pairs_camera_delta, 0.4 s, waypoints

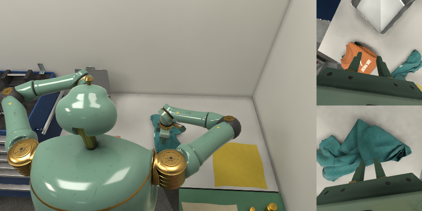R 28 177 1273, -8 68 73, -11 72 -68, 27. L -329 27 1219, 1 68 74, 91 -30 27, 43. Base. Camera 1131, -1 -68 -74

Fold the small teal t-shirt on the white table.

R: position x=+5 y=+31 z=+26 rotation rx=-0.1 ry=+0.1 rz=+0.1 | base forward=+0 left=+0 turn_left=+0.0
